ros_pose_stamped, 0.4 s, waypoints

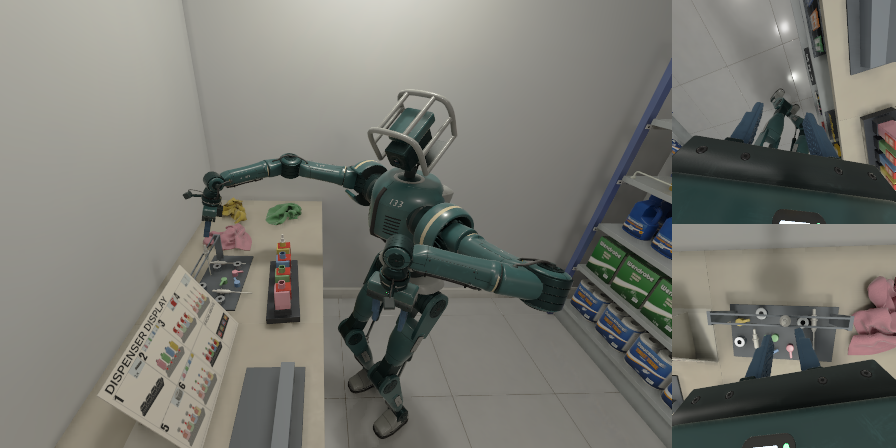R 661 -382 228, 26 -4 -96, -21 -98 -1, 30. L 327 334 282, -1 1 -100, 54 -84 -1, 56. Base. Camera 726 766 883, -42 -76 -50, -88 46 4
right_pose: {position: {x: 0.6608, y: -0.3816, z: 0.2276}, orientation: {x: 0.985, y: -0.106, z: 0.132, w: 0.008}}
right_gripper: {position: 0.0305}
left_pose: {position: {x: 0.3271, y: 0.3341, z: 0.2824}, orientation: {x: -0.959, y: -0.282, z: 0.005, w: 0.005}}
left_gripper: {position: 0.0564}
base: {forward: 0.0000, left: 0.0000, turn_left: 0.000}

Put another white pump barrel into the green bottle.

right_pose: {position: {x: 0.6764, y: -0.3850, z: 0.1668}, orientation: {x: 0.986, y: -0.104, z: 0.127, w: 0.012}}
left_pose: {position: {x: 0.3270, y: 0.3341, z: 0.2825}, orientation: {x: -0.959, y: -0.282, z: 0.005, w: 0.004}}
base: {forward: -0.0002, left: -0.0001, turn_left: 0.000}
